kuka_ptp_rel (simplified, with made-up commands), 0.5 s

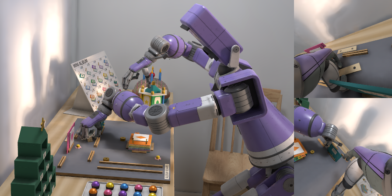R joints 140 66 -88 123 83 -71 38, 489 -188 209, 0 0 -100, 93 38 0, 96, tips 15 -12 123, 24 106 124, 6 107 125, -10 40 66. L joints 101 5 -68 62 25 -91 82, 673 28 10, 0 0 -100, -84 -54 0, 15, tips 17 -26 107, 17 -69 107, 6 -44 74, -10 -40 66. Torso joints 330. Base. Camera 365 1854 763, 4 -96 -28, -100 -5 6

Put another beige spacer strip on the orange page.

L: GRIP(8.5)
L: SET_thumb({thumb_x 1.0, thumb_y -5.2, thumb_z -0.2})
L: SET_index({index_x 1.4, index_y 4.3, index_z 0.3})
